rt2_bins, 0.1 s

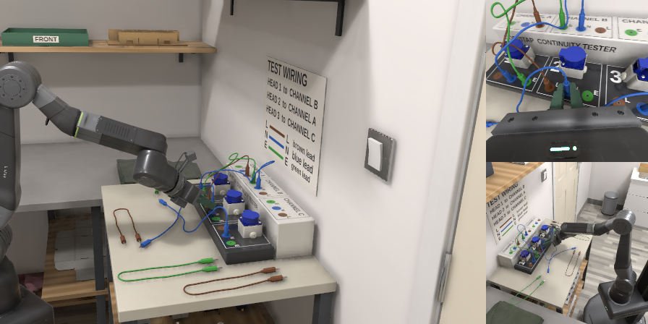R 528 -363 65, 78 -23 -59, -27 -96 1, 11. Base. Camera -481 -1269 636, 75 59 -31, 63 -78 4

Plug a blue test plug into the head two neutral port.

0 128 128 128 128 128 128 255 128 128 128
